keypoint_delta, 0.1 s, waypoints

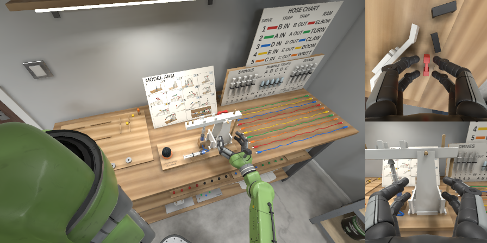R 216 629 445, -28 0 96, 96 0 28, 69, tips 19 -42 146, 18 43 147, -18 43 147, -18 -44 147. L -493 743 330, 0 100 0, 55 0 -84, 26, tips 18 21 147, 18 -21 147, -18 -21 147, -18 21 147. Base. Head 29 49. Camera 774, 0 75 66, 100 0 0

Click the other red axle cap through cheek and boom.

R500500500505500502497500499t500500500i500500500m500501500r500500500 L501500499496500504502499497i500500500m500500500r500499500 B500500500 E501500
